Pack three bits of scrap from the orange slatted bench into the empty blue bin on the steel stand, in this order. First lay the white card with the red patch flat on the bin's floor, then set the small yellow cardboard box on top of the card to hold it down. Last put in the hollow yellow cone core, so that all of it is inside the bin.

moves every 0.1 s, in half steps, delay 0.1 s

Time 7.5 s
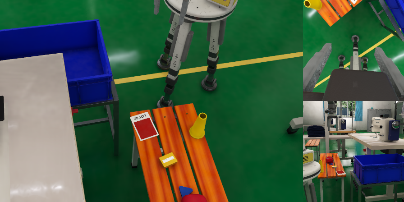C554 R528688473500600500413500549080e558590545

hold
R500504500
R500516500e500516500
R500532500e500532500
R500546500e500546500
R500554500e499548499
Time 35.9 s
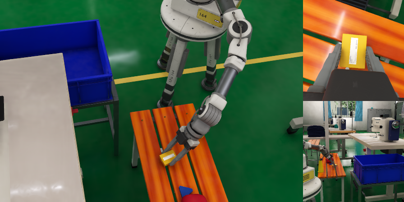C554 R538793398452584475454500589042e599715491

hold
hold
R500500500
hold
hold
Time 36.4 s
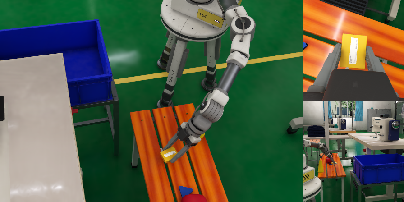C554 R538788398452584475454500589043e600712491

hold
R493488507
R482474516500502500500
R469448531500504500500
R456432543500504500500e525446507
R445420553500504500500
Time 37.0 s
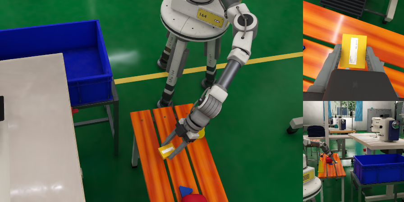C554 R533781402452584475455500589043e604704491

R438422560500506500500
R436424564500506500500
R432430568501506501500
R431434569501506501500e493438507
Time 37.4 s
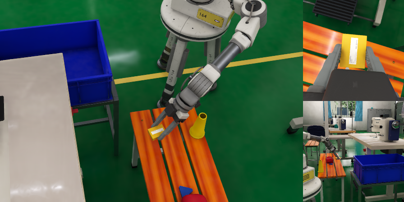C554 R521765415451584476458501591043e606689493

R428438572501508501500e487442507
R426440573e483442508
R425442575500506500500e477444508
R423442573500506500500
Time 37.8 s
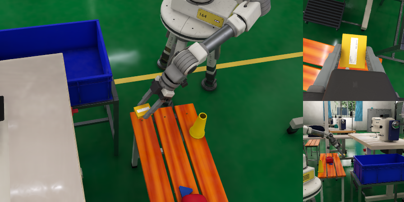C554 R507753429450584479461500592043e603677495

R426446573500506500500
R425454575500506500500
R423462576500506500500e459456505
R419468577501506501500
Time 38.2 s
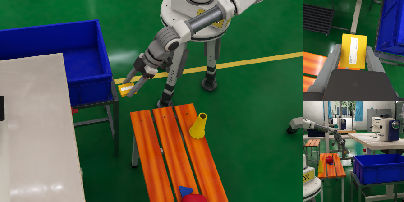C554 R494744442449584480464501593043e597668497

R420474579501506501500
R419482580501506501500
R416488583500506500500e437468506
R416494583500506500500e433474504
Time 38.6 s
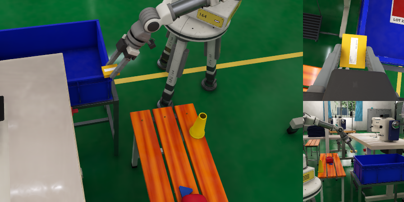C554 R476738460448584483469500595043e584659498

R416498583500506500500e429476506
R417506579500506500500e425480507
R416512572500506500500e422490507
R417520560e419500504
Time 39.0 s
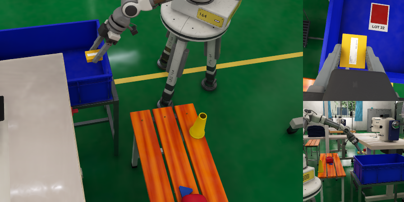C554 R460739476448584485473500596043e569655500

R419530550500504500500
R420542541
R419554531
R421564518500502500500
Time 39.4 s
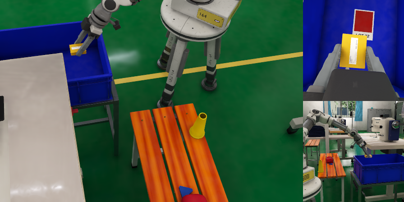C554 R445744485448584486475500597043e557657500

R423574505e420564492
R424582497e422576493
R425588493e424582497
R427586491e426582503
